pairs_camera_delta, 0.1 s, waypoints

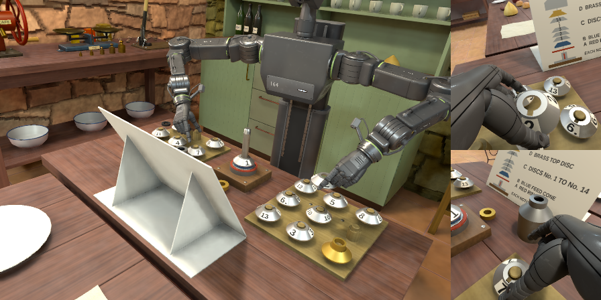R -110 -54 1192, 44 86 25, -31 40 -86, 58, tips 13 -9 104, 12 86 105, 6 36 62, -8 34 55, -18 33 50. L 270 82 893, -48 59 65, 60 -33 73, 45, tips 12 -1 105, 12 -78 106, 5 -38 53, -8 -34 48, -18 -35 43. Base. Camera 1346, 8 -89 -45

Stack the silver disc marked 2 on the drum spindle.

R: position x=-66 y=-5 z=+62 rotation rx=+0.1 ry=+0.1 rz=+0.2 grip=+1 thumb thumb_x=+0 thumb_y=+0 thumb_z=+0 index index_x=+0 index_y=+1 index_z=+0 middle middle_x=+0 middle_y=+0 middle_z=+0 ring ring_x=+0 ring_y=+0 ring_z=+0 little little_x=+1 little_y=+0 little_z=-1 | L: position x=-61 y=-62 z=+45 rotation rx=+0.4 ry=-3.6 rz=-1.3 grip=-15 thumb thumb_x=+0 thumb_y=-11 thumb_z=+1 index index_x=+1 index_y=+12 index_z=+1 middle middle_x=+0 middle_y=+0 middle_z=+1 ring ring_x=+0 ring_y=+0 ring_z=+1 little little_x=+0 little_y=+0 little_z=+0 | base forward=+0 left=+0 turn_left=+0.0
